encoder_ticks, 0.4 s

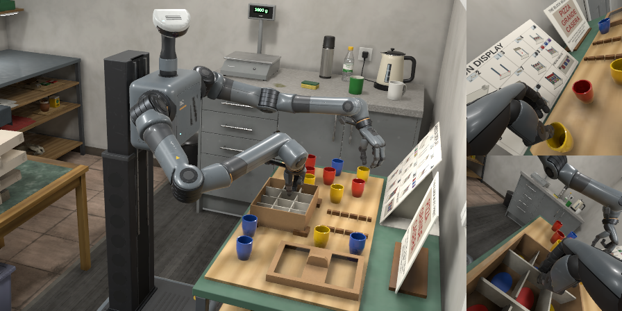R joints 42 42 -39 105 87 -73 -36, 527 -31 69, -3 9 -100, 1 100 9, 0, tips 17 40 123, 24 52 125, 6 53 124, -14 43 57. L joints 61 41 -36 54 75 -62 -18, 769 267 102, 0 -7 -100, -86 51 -3, 24, tips 17 -27 123, 25 -67 125, 6 -67 125, -13 -40 67. Torso joints 635. Base. Camera 825 -1721 878, -27 89 -37, 95 31 5
2531,2529,1605,3242,3042,1223,1641,0,17,40,123,24,52,125,6,53,124,-14,43,57,2739,2516,1641,2659,2902,1341,1845,24,17,-27,123,25,-67,125,6,-67,125,-13,-40,67,635,0,0,2048

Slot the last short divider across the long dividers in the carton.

2525,2525,1600,3237,3035,1230,1632,0,23,73,104,22,30,114,6,37,115,-13,43,57,2741,2515,1641,2657,2902,1341,1844,24,16,-26,124,25,-67,125,6,-67,125,-13,-40,67,635,0,0,2048
